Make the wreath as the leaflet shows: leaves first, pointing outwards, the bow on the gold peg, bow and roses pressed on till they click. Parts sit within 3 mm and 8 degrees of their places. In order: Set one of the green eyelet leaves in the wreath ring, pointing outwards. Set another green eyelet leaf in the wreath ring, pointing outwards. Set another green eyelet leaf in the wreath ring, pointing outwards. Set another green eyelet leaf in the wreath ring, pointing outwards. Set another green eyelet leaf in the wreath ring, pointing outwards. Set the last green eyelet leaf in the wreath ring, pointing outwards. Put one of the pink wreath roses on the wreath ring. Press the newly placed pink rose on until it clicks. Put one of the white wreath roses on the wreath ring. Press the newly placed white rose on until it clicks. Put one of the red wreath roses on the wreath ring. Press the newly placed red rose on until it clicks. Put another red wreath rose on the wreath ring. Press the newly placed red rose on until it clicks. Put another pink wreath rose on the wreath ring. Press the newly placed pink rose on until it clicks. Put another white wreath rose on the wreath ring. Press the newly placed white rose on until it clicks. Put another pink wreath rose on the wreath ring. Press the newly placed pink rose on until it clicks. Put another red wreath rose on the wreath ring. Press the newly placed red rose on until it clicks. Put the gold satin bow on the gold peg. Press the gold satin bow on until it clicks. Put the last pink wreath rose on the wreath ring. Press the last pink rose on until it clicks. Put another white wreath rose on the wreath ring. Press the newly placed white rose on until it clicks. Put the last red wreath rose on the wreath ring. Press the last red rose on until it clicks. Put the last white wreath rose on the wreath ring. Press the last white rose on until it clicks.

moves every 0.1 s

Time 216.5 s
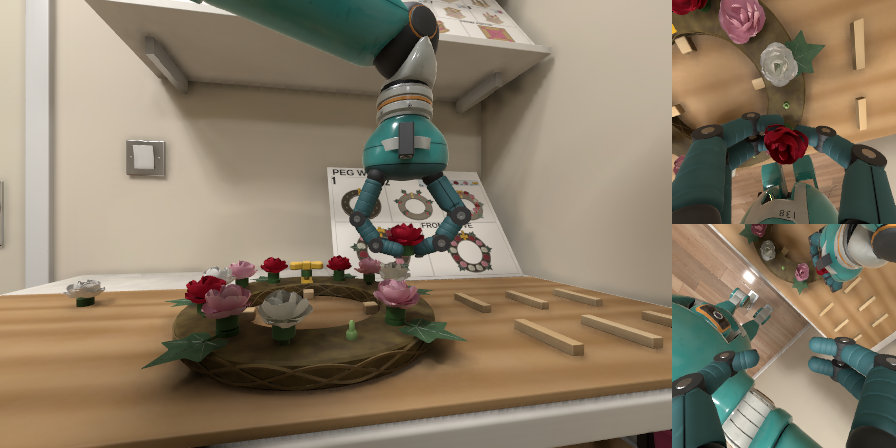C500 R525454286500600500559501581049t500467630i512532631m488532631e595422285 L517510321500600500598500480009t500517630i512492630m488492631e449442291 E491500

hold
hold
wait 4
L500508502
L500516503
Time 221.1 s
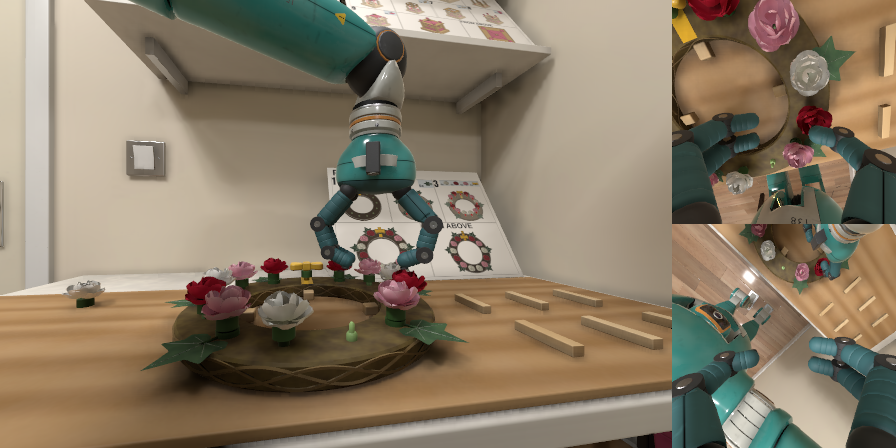C500 R525455286500600500559501581049t500467630i512532631m488532631e595422285 L510514324500600500598500480048t500533630i512468631m488468631e443444292 E491500

L500511500
L500512500
L499513500
L498513501t500502503
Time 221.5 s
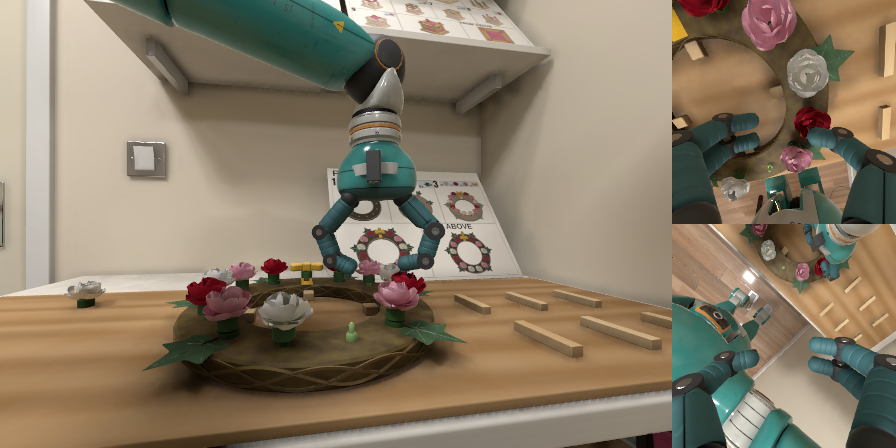C500 R525455286500600500559500581049t500467630i512532631m488532631e595422285 L510516324502600500598498480047t500532626i512468631m488468631e442445293 E491500

Lt500503505
Lt500503506
hold
L498510501t500504507
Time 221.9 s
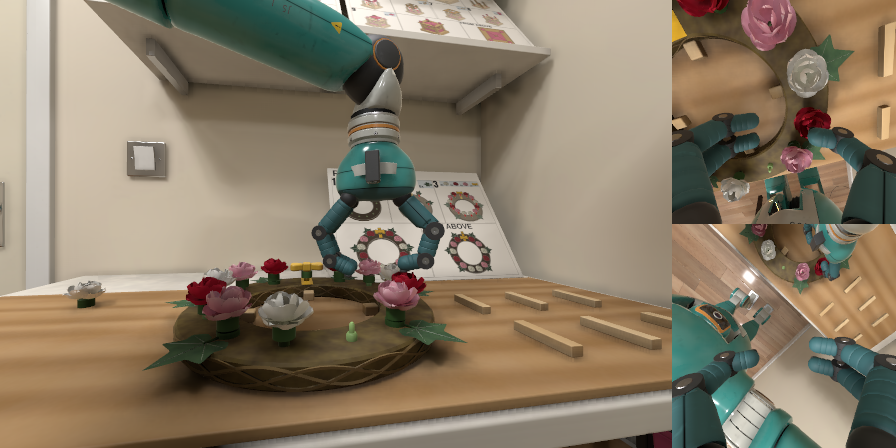C500 R525455286500600500559500581049t500467630i512532631m488532631e595422285 L510516324503600500598497480047t500532627i512468631m488468631e442445293 E491500

L498503501t500504507
L496495501t500505508
L488489502500501502500
L477486503500503502500
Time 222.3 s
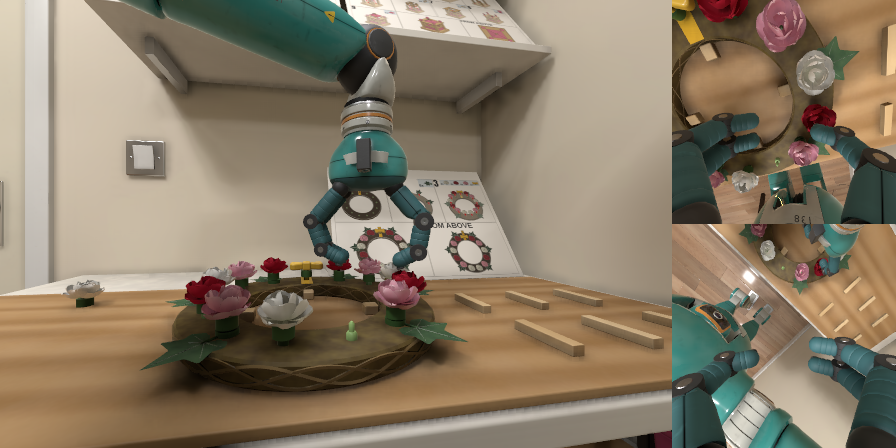C500 R525455286500600500559501581049t500467630i512532631m488532631e595422285 L506512325501600500598499478052t500536634i512468631m488468631e440443292 E491500

L461489506500505501500t500499498
L448496508500507500500t500497496e457495493
L440500509500509500500
L438500508500509501500
